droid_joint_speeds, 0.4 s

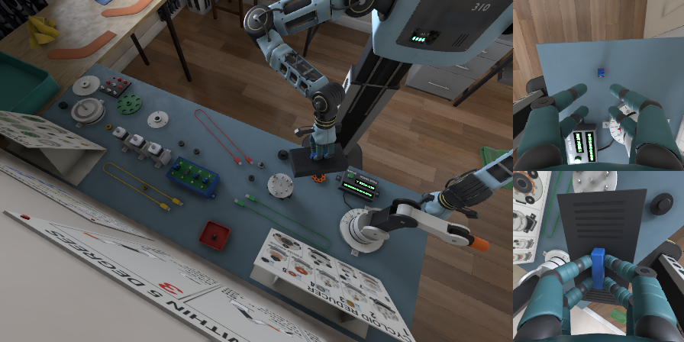R joints 7 70 -31 133 54 -72 -147, 377 -237 981, 24 15 -96, -92 -29 -28, 9, tips 19 -13 129, 19 12 130, -19 12 130, -19 -13 130. L joints 56 28 -80 79 -122 80 33, 501 147 892, 4 8 -100, 95 -32 1, 30, tips 19 23 131, 19 -23 131, -19 -23 131, -19 23 131. Torso joints 837. Base. Camera 784 -389 1684, -40 -7 -92, -17 98 0

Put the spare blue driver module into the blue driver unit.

[0.00, 0.00, 0.00, 0.00, 0.00, 0.00, 0.00, 1.00, 0.000, 0.000, 0.000, 0.000, 0.000, 0.000, 0.000, 0.000, 0.000, 0.000, 0.000, 0.000, -0.06, -0.11, -0.03, -0.23, -0.03, -0.14, -0.07, 0.73, 0.000, 0.000, 0.000, 0.000, 0.000, 0.000, 0.000, 0.000, 0.000, 0.000, 0.000, 0.000, 0.000, 0.000, 0.000, 0.000]
